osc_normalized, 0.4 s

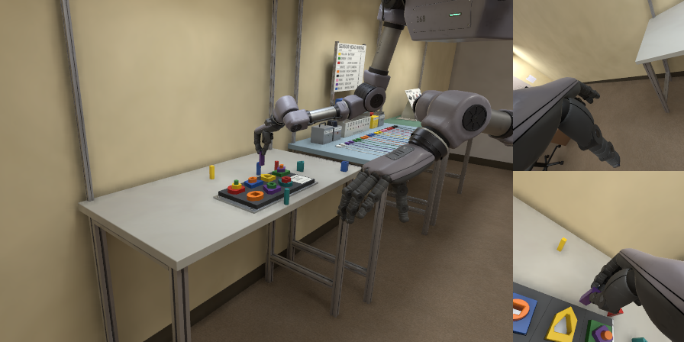R 428 -459 980, 3 -7 -100, 38 -92 7, 5, tips 15 34 124, 21 55 126, 5 55 125, -12 43 56, -28 40 51. L 493 357 1074, 12 3 -99, -98 18 -11, 96, tips 15 12 123, 26 -105 124, 5 -106 125, -16 -106 122, -40 -102 103. Base. Camera 885 846 1340, -30 -90 -31, -95 31 2

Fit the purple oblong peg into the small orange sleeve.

[0.304, 0.426, -0.001, -0.009, 0.004, 0.189, 1.00, 0.000, 0.000, 0.000, 0.000, 0.000, 0.000, 0.000, 0.000, 0.000, 0.000, 0.000, 0.000, 0.000, 0.000, 0.000, 0.000, 0.000, 0.000, 0.000, 0.000, 0.000, -1.00, 0.000, 0.000, 0.000, 0.000, 0.000, 0.000, 0.000, 0.000, 0.000, 0.000, 0.000, 0.000, 0.000, 0.000, 0.000, 0.000, 0.000, 0.000]
